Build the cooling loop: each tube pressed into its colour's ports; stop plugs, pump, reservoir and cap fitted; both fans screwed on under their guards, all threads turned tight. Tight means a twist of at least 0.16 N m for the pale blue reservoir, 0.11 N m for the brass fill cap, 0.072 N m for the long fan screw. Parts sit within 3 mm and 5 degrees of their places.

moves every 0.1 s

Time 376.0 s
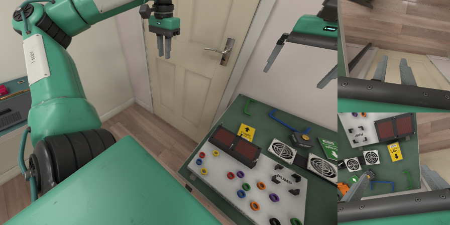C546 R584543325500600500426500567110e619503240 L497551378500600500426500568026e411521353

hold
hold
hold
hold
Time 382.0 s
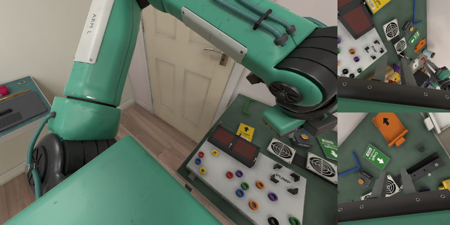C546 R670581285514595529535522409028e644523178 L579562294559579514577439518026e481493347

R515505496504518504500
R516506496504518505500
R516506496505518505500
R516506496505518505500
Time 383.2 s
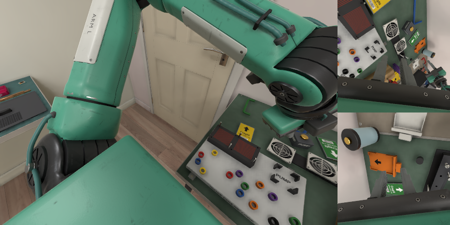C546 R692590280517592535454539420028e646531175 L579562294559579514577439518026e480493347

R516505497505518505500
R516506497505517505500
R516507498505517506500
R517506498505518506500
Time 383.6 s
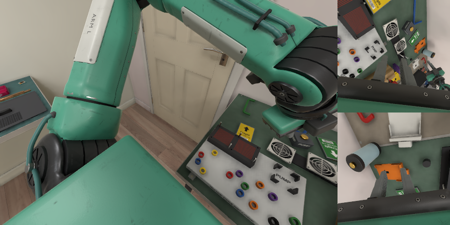C546 R700593279518591537432539438028e647533176 L579562294559579514577439518026e481493348

R516505498505517506500
R515506498504516506500
R509503498503510503500
hold
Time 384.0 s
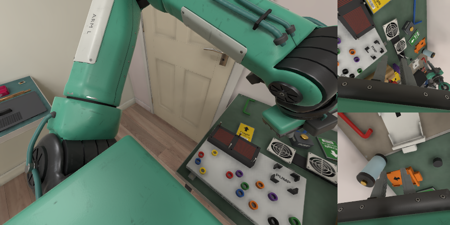C546 R706596279519590539417536456028e647535178 L579562294559579514577439518026e480493347

hold
R498498500500500500500
hold
hold
R498498500 L498499501
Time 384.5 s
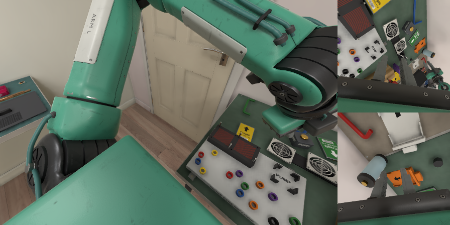C546 R706596278519590539417536457028e647535177 L579562294559579514577439518026e480493347

R497497500 L497500501
L497500501
hold
R499499500
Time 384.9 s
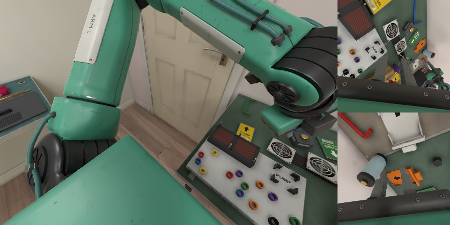C546 R706595278519590539417536457028e647535177 L579563295559579514577439518026e480494348

hold
R502500500501503501500
R508503500503510504500 L498498500
R514506499504515506500 L498498500500500499500
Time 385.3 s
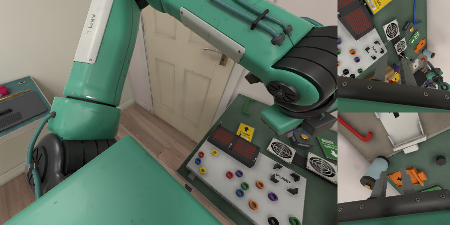C546 R708597279519590539412533466028e648536178 L579562295559579514577439518026e480494348

R517507498505517506500
R517507498505518506500
R516507498505518507500e502504512 L499499499
R516506498506517507500e503504513
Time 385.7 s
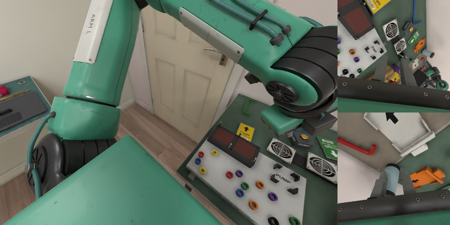C546 R716600278520589541404525492028e648538181 L579562295560579514577439518026e480494348

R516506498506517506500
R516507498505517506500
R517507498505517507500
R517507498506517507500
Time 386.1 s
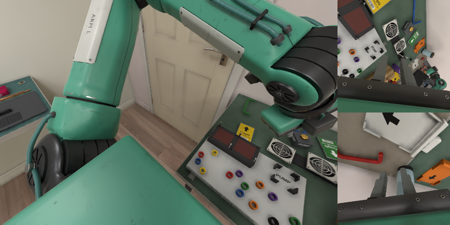C546 R724604277521588543403514519028e649540185 L579562295560579514577439518026e480494348

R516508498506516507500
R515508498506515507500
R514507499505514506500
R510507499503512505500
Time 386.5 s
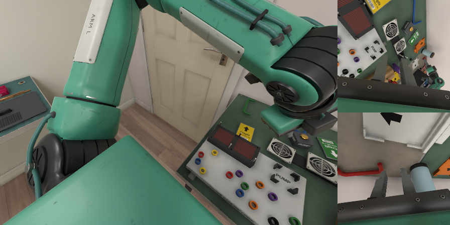C546 R730607277522587545408503538028e650544190 L579562295560579514577439518026e480494348

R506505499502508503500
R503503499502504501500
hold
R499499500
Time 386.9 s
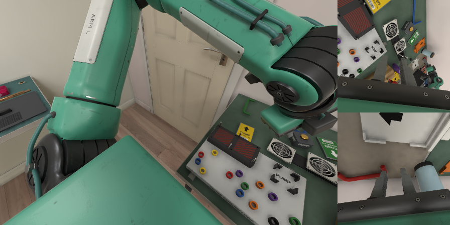C546 R732610276522586546411499545028e650546191 L579562295560579514577439518026e480494348

hold
hold
R498492500 L495501505
R498483500 L490503511
R496468501499500500500 L483507522
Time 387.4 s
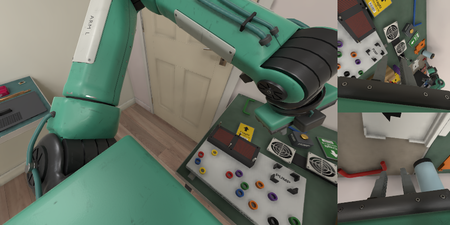C546 R732605277523586546411500545028e650545191 L576563298560579514577439518026e477495350

R492457504498499499500 L477510531e468516519
R482454511497496498500 L471513538e459520521
R472457518495492497500 L469514542500500501500e453525521
R464466523492490495500 L469515543e451529520
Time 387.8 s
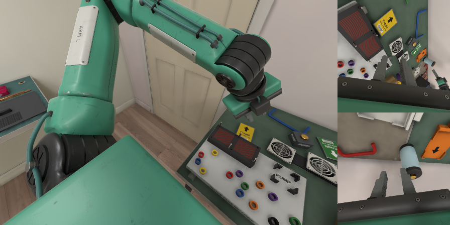C546 R726589281522587543408504539028e648535190 L566568312559579514577439518026e460503358

R458475527491489495500 L470514542e451530516
R455482529491488495500 L473512538500500500500e455527511
R454486530491487495500 L476511531e462524506
R454488531490487495500 L483508522e474517503
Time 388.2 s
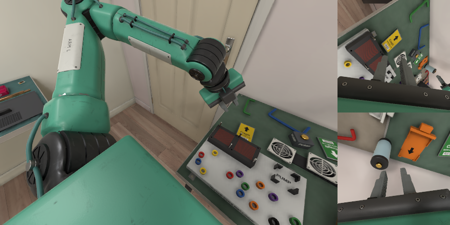C546 R706580294523591534403517519028e646525194 L554575329559579513577439518026e441515362

R454490531490487496500 L490504513
R454492531490487496500 L495501506
R453494530490486497500e489485531
R453494531491486497500e488485533
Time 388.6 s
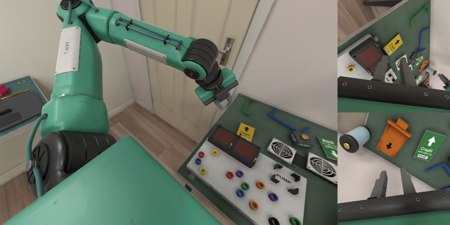C546 R688578306522594525403523499028e641518205 L552575332559579514577439518026e436518363

R453494531491486497500
R453496530490486497500
R453497531490486498500
R453498531490487498500
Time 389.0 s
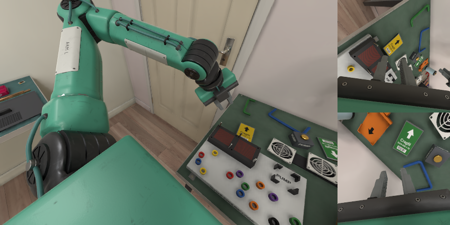C546 R666576321522596515407526473028e636513219 L552576332559580514577439518026e436518362

R453498531491486499500
R454498530491486499500
R454499530491486499500
R453501530490486499500
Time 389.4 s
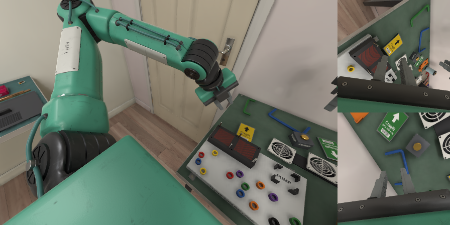C546 R646576334522597506416522451028e627512236 L553576332559579514577439518026e436517362

R453502530490486500500
R454503531491486500500
R455505530491486500500
R455509530491486501500
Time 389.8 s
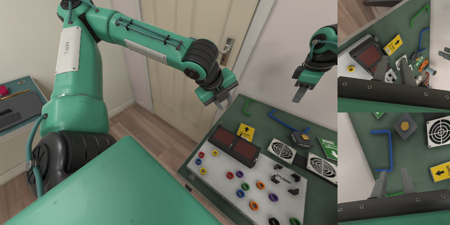C546 R626578348522598496428513432028e615516254 L553576332559579514577439518026e436517362

R455512529491486501500
R457519527492487501500
R461527525493489501500
R471537519494491501500
